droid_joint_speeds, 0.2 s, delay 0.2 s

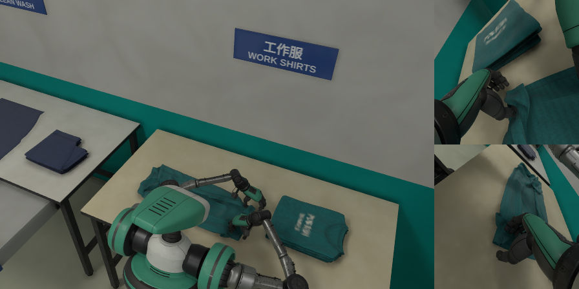R joints 55 68 -38 126 98 -71 -33, 425 -160 823, 0 0 -100, 17 99 0, 54, tips 15 12 124, 21 81 125, 4 81 125, -12 82 121, -28 84 110. L joints 98 -3 -79 51 94 -60 -33, 612 -166 821, 4 1 -100, -17 99 0, 54, tips 15 -12 124, 21 -81 125, 4 -81 125, -12 -82 122, -27 -84 109. Torso joints 135. Base. Camera -638 -510 2336, 70 31 -65, 42 -91 2

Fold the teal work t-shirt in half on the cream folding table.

[0.00, -0.01, -0.01, -0.01, -0.01, 0.01, -0.01, 0.44, 0.000, 0.000, 0.000, 0.000, 0.000, 0.000, 0.000, 0.000, 0.000, 0.000, 0.000, 0.000, 0.000, 0.000, 0.000, 0.06, -0.03, -0.12, -0.06, 0.14, 0.05, -0.04, 0.44, 0.000, 0.000, 0.000, 0.000, 0.000, 0.000, 0.000, 0.000, 0.000, 0.000, 0.000, 0.000, 0.000, 0.000, 0.000, -0.006, 0.000, 0.000, 0.00]
